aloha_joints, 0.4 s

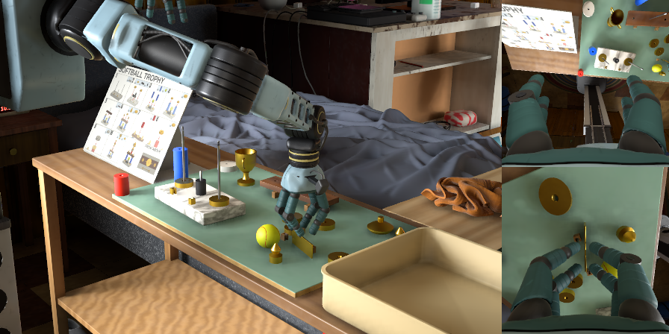R joints 45 73 -72 94 75 -66 -137, 418 -411 65, 0 0 -100, -94 35 0, 11, tips 19 -15 131, 19 13 131, -19 13 131, -19 -13 130. L joints 120 29 -98 88 -64 98 -31, 468 97 442, 0 0 -100, 0 -100 0, 112, tips 19 66 131, 19 -66 131, -19 -66 131, -19 66 131. Torso joints 778. Base. Camera -628 -1339 654, 66 68 -31, 72 -70 0
[2.103, 0.502, -1.714, 1.543, -1.110, 1.702, -0.533, 1.00, 0.019, 0.066, 0.131, 0.019, -0.066, 0.131, -0.019, -0.066, 0.131, -0.019, 0.066, 0.131, 0.783, 1.273, -1.252, 1.644, 1.308, -1.152, -2.391, 0.10, 0.019, -0.015, 0.131, 0.019, 0.013, 0.131, -0.019, 0.013, 0.131, -0.019, -0.013, 0.130, 0.778, 0.000, 0.000, 0.000]

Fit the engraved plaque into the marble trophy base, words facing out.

[2.103, 0.503, -1.714, 1.544, -1.110, 1.702, -0.533, 1.00, 0.019, 0.066, 0.131, 0.019, -0.066, 0.131, -0.019, -0.066, 0.131, -0.019, 0.066, 0.131, 0.753, 1.234, -1.267, 1.593, 1.285, -1.106, -2.395, 0.12, 0.019, -0.015, 0.131, 0.019, 0.015, 0.131, -0.019, 0.015, 0.131, -0.019, -0.015, 0.131, 0.778, 0.000, 0.000, 0.000]
